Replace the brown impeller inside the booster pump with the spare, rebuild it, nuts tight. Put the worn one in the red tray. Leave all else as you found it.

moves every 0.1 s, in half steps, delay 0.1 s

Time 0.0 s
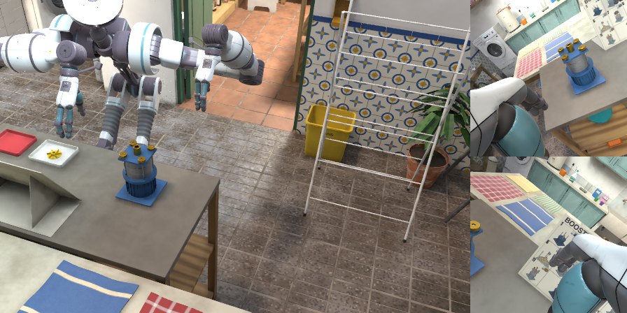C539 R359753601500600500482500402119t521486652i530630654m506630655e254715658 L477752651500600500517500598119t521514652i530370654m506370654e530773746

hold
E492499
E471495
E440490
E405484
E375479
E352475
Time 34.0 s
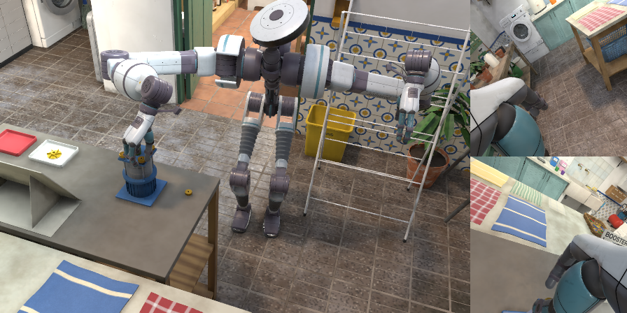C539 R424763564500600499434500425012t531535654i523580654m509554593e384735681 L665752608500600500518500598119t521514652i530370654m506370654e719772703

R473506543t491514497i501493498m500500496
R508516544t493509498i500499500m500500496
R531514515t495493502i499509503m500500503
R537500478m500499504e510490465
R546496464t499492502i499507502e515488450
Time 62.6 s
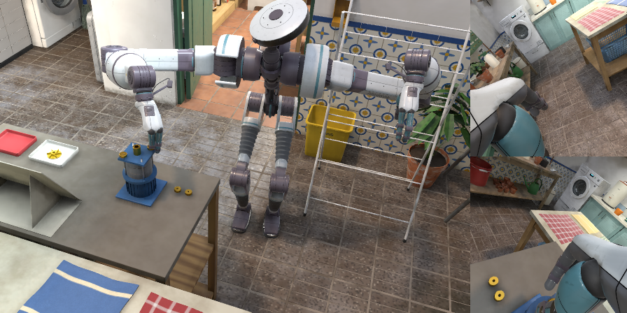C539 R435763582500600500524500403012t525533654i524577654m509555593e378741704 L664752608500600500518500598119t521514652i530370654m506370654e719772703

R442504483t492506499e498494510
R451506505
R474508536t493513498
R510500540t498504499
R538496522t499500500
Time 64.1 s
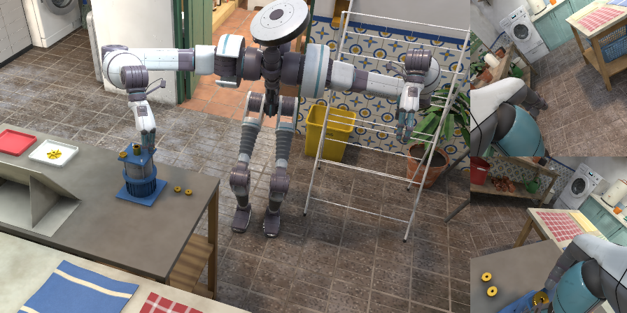C539 R428762582500600500523500403019t526528655i523579655m509555593e378741705 L665751609500600499518501598119t521514652i530370654m506370654e719772703

R510500540t497504499
R538494522t499500500e498494508
R551498513t502498501e501494494
R553502514e499496497
R540502490i501491499e501496474
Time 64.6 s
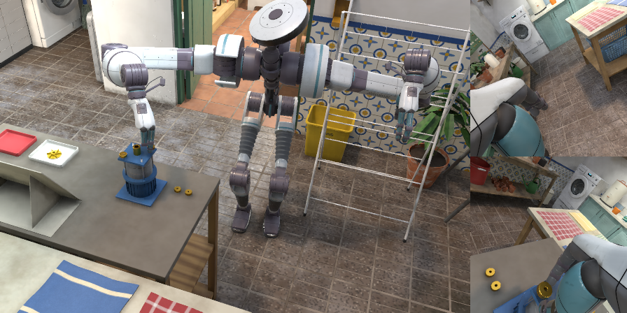C539 R430763587500600500524500403012t521538653i522586656m509555593e378741710 L664751608501600500518500598119t521514652i530370654m506370654e719772703

R522498459i501492499
R489500457i500498500
R463504480i500501500
R446502488
R443504484t492507499
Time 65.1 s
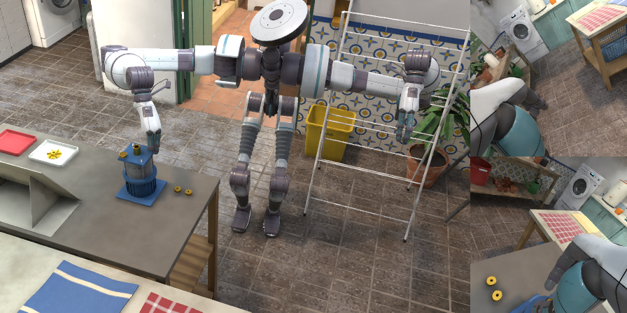C539 R434763582500600501524501403014t529531654i524577655m509555593e378741705 L664752608500600500518500598119t521514652i530370654m506370654e719772703

R455506505t492512498
R476506537t496511498
R509498542t499502499
R538494522t501499500
R552498511t502497501
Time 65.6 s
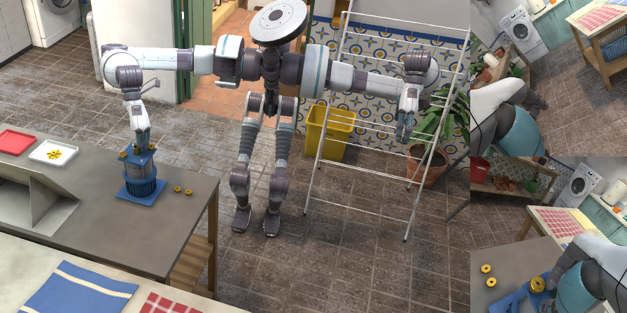C539 R425764586500600500524500403006t519540653i523579655m509555593e378742712 L664752608500600500519500598119t521514652i530370654m506370654e719772703

R551504513
R537502491i501491498e500490476
R521500461i501493499
R491500458i500498500
R467504482i500501500
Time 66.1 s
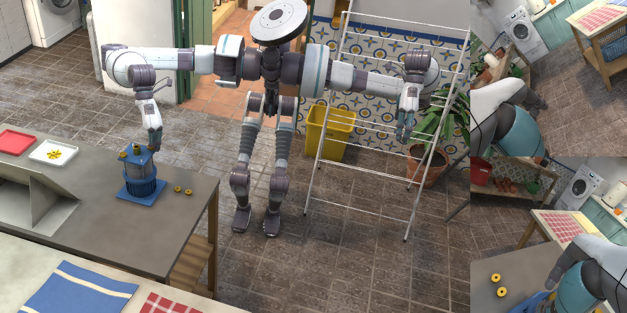C539 R435763585500600500524500403009t521537654i524578654m509555593e378740706 L664751609500600499518500598119t521514652i530370654m506370654e719772703

R462502506498492499500t496504499
R471504515498482499500t492505498
R480504508500466500500t487502498
R488504501500456500500t489504498
R497504496500466500500t492504498
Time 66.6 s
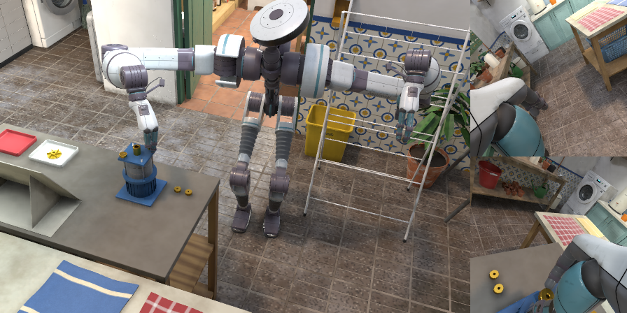C539 R431763585500600500535500406012t524535653i523580655m509555593e378741708 L664751608500600499518500598119t521514652i530370654m506370654e719772703

Ri500499500
Rt497504499
Rt499505500
Rt501505500
hold
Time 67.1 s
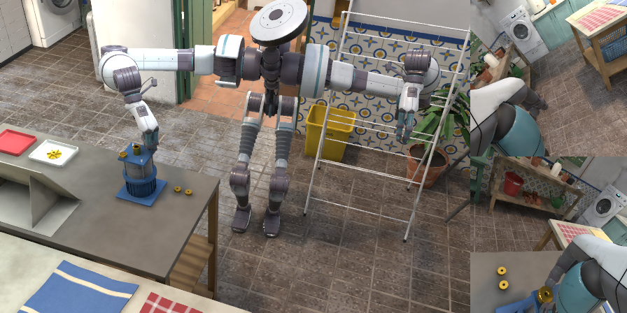C539 R430764584500600500548500412011t517536653i523580655m509555593e378742707 L664752608500600500518500598119t521514652i530370654m506370654e719772703

Rt504504500i500497500
R500500500t504508498i501492498m500500498
Rt505513497i502487497m500499496
Rt504515496i502486496
Rt503515496i502486496m500500496
R502498501m500500496
Rm500500496
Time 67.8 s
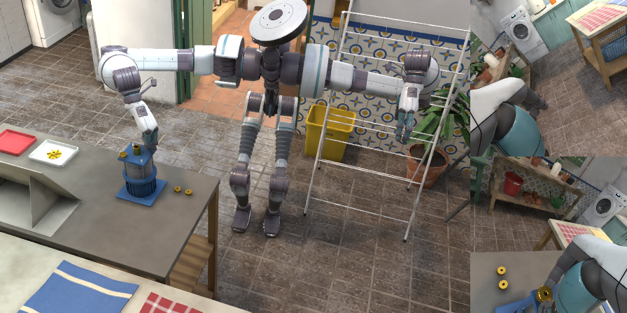C539 R430764584500600500548500412009t519537653i523578655m509554588e378742707 L664752608500600500518500598119t521514652i530370654m506370654e719772703

R502494501m500500496
R502492501
Rt502515496m500500496
hold
Rm500500496
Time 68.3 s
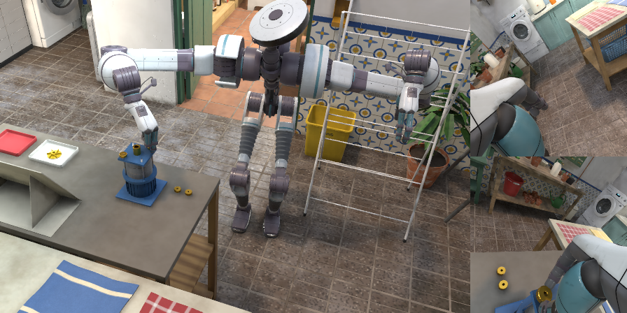C539 R430763584500600500548500412008t519538653i523578655m509554582e378742706 L664752608500600500518500598119t521514652i530370654m506370654e719772703

R502496501
Rm500501498
hold
hold
R500502500
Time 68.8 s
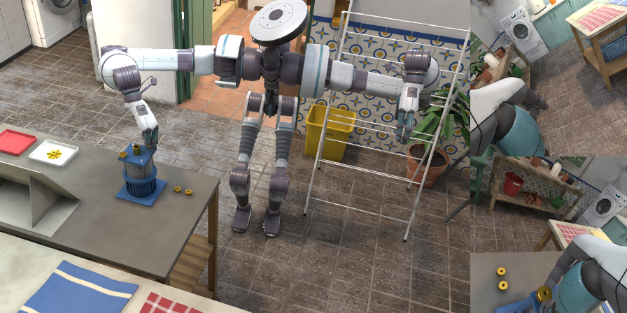C539 R430763584500600500548500412008t518538653i523578655m509555579e378742706 L664752608500600500518500598119t521514652i530370654m506370654e719772703

hold
hold
hold
R500496500
R500488500
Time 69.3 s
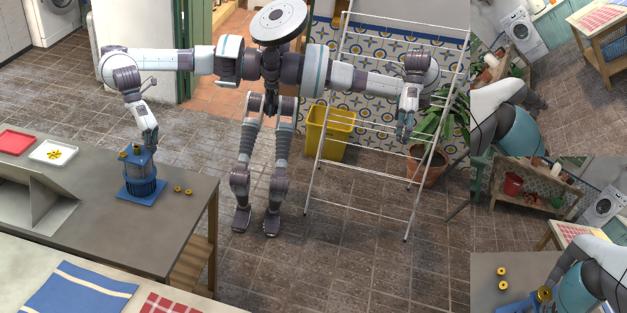C539 R430763584500600500548500412008t518538653i523578655m509555579e378742706 L664752608500600500518500598119t521514652i530370654m506370654e719772703

R503472499500504500500
R506464501500508500500
R522470506500518500500
R540488510500526500500
R558514514500534500500e498492499
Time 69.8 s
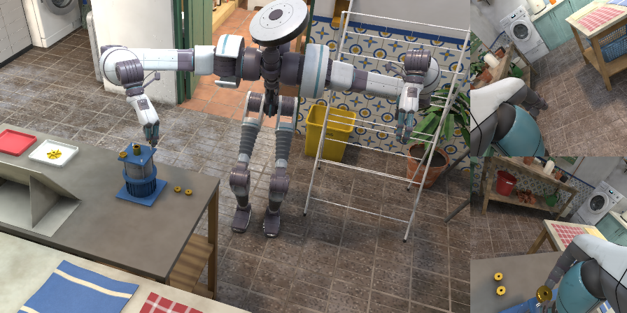C539 R433757585500600500540500409008t518538653i523578655m509555579e378741705 L664752608500600500518500598119t521514652i530370654m506370654e719772703

R570536516500538500500e501494498
R577556519499540502500t502514497m500501500
R582570519499538502500
R577584519500536500500
R572592516500534500500
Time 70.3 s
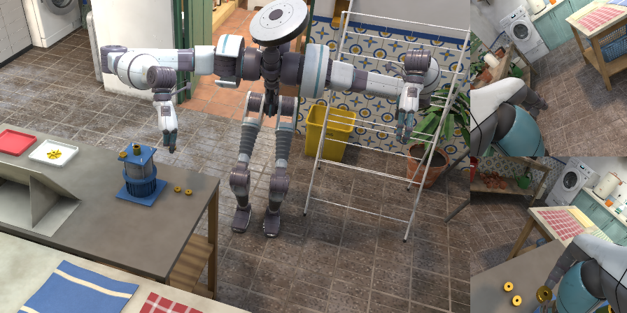C539 R451769589499600500509500400008t517538653i523578655m509556579e379740703 L664752608500600500518500598119t521514652i530370654m506370654e719772703

R564596515500532500500
R558600514500530500500e508518455
R548604512500528500500e507520457
R535602510500524500500
R522592506500516500500
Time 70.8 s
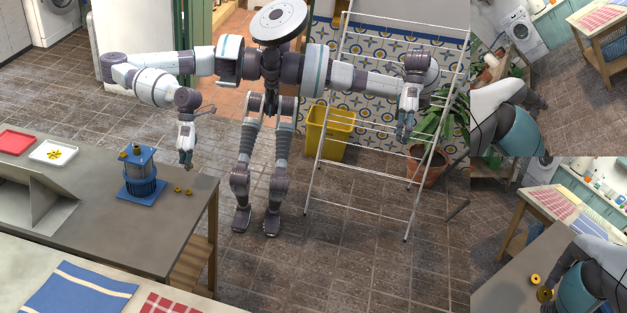C539 R465794592500600500482500402008t517538653i523578655m509556579e380745693 L664752608500600500518500598119t521514652i530370654m506370654e719772703

R510576502500512500500
R504556502
R502538501
R500518500
R500506500
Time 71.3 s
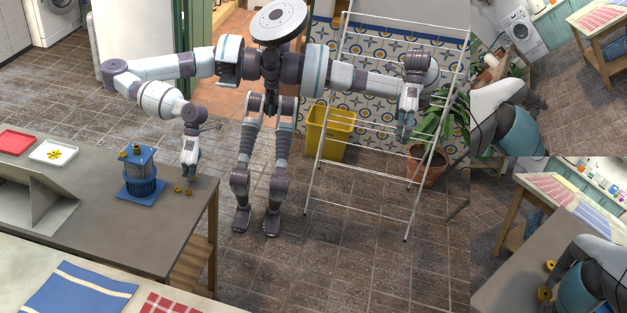C539 R467809593500600500475500403008t517538653i523578655m509556579e381752689 L664752608500600500518500598119t521514652i530370654m506370654e719772703

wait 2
R501500503
R503504504
R503506504
R501510503
R501512503
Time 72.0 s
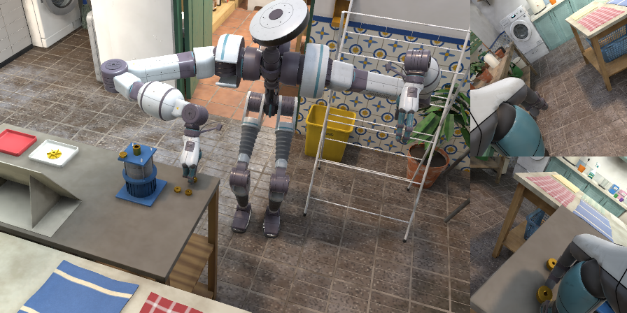C539 R467810593500600500475500403008t517538653i523578655m509556579e381752689 L664752608500600500518500598119t521514652i530370654m506370654e719772703

R500514500e497496501
R500500500e500500500
hold
hold
hold
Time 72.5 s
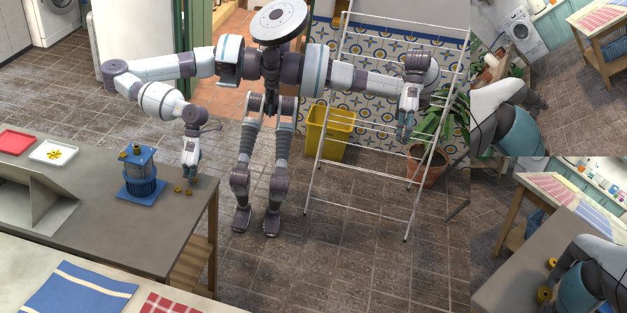C539 R468811593500600500475500403008t517538653i523578655m509556579e382753689 L664752608500600500518500598119t521514652i530370654m506370654e719772704

hold
hold
R502498501t502510497i502491497
Rt501503499i501497499
Rt500499500i500501500
R500502500
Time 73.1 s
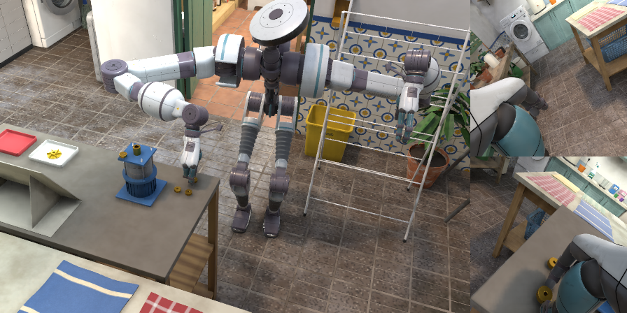C539 R468811593500600500475500403009t516538653i524578654m509556579e382753689 L664752608500600500518500598119t521514652i530370654m506370654e719772704

Rt500499500i499501500
R500500500
Rt500497500i499503500
Rt502492500i499508500m500500502
Rt504492500i499508500m500498508
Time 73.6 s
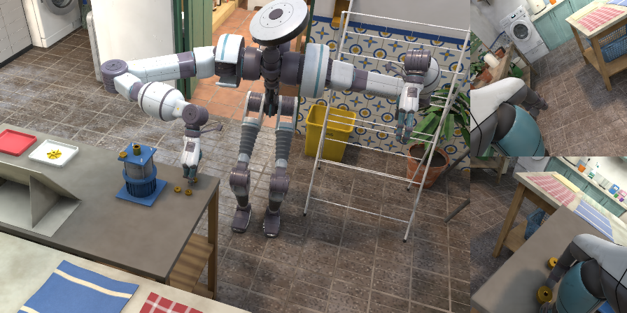C539 R468811593500600500475500403013t516535653i523580655m509556579e382753689 L664752608500600500518500598119t521514652i530370654m506370654e719772704

Ri499505500m500498509
Rt503498500m500498509
R500488500m500500503
R500464500m500500503
R496434498500498500500m500500503
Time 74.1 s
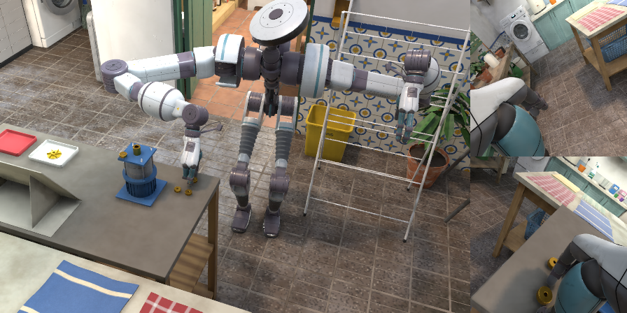C539 R468810593500600500475500403023t520528653i522588655m509554589e382753689 L664752608500600500518500598119t521514652i530370654m506370654e719772704

R493408497500496500500m500500503
R483392494500494500500m500501502e497460512
R473386492500492500500m500501502e496458518
R461390488500490500500e494462526
R450396483500488500500e496468527
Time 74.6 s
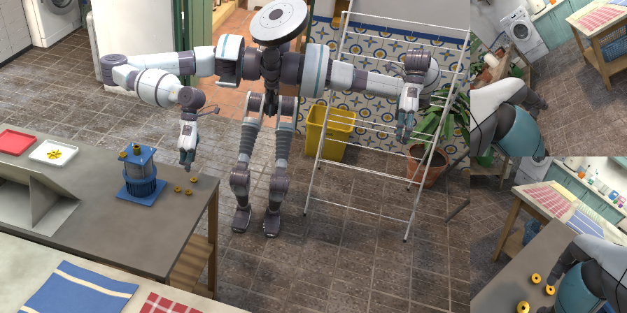C539 R465788592500600500479500402023t521528653i522588655m509554592e381745691 L664752608500600500518500598119t521514652i530370654m506370654e719772703

R437404479500486500500
R426412474500486500500
R416422471500484500500
R408432470500484500500
R401442466500482500500
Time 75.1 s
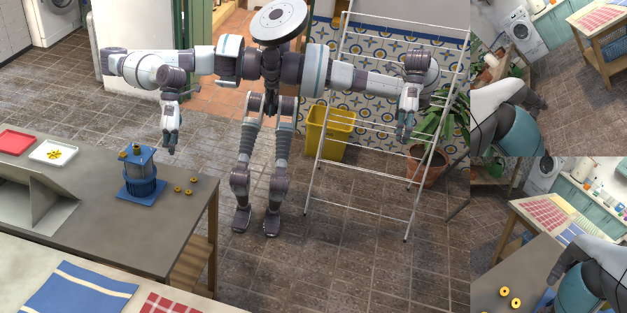C539 R449764587500600500491500400023t521528653i522588655m509554593e379740699 L664752608500600500518500598119t521514652i530370654m506370654e719772704

R396452466500482500500
R393464465500482500500e498496514
R391474464500482500500e497496507
R393484465500482500500e500498500
R398496467500480500500e500504496
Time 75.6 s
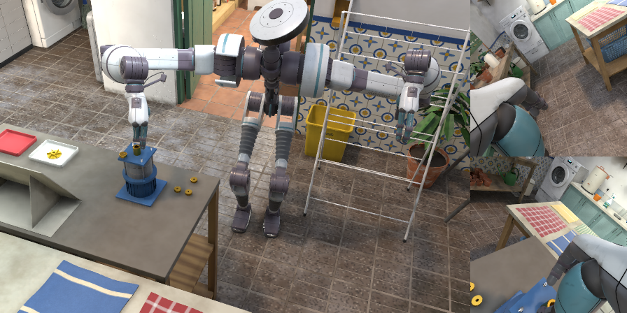C539 R423753579500600500507500400023t521528653i522588655m509554593e379739702 L664751608500600500518500598119t521514652i530370654m506370654e718771704

R413502470497482501500e501502494
R430514475499484502500
R454520485499488502500
R477526493499492502500
R492522498
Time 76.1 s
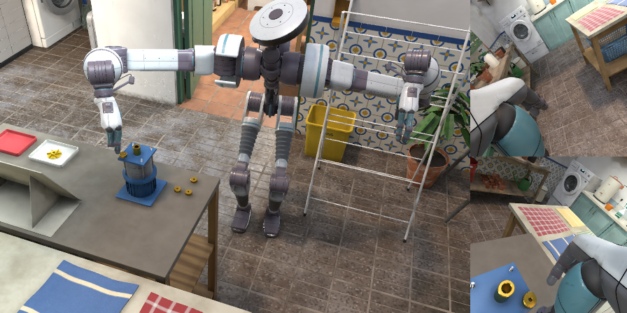C539 R403754572500600500522500403023t521528653i522588655m509554593e379740701 L664752608500600500518500598119t521514652i530370654m506370654e719772704

hold
R502502501500500500500
hold
hold
R500514500t500502500i500498500
R499528497t501505500i501495500
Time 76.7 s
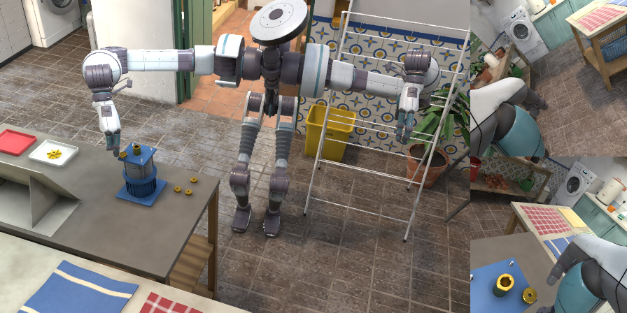C539 R402757572500600500524500403023t521528653i522588655m509554593e379741701 L664752608500600500518500598119t521514652i530370654m506370654e719772704

R498536499
R499530502t501504500i501495500
R499518515t500504500i500495500
R502504528i500496500
R518498522t500504500
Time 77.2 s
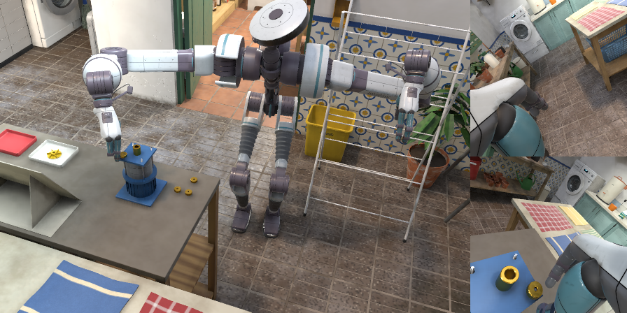C539 R402764573500600500524500403014t522533653i523582655m509554593e378742704 L664752608500600500518500598119t521514652i530370654m506370654e719772704

R538498509t500503499i500496499m500500499
R553502510t501507498i502489497m500500496
R557502516t501511497i503481495m500499496
R543500494t501510497i503480495m500499496
R521498461i502486496m500500496e505490458
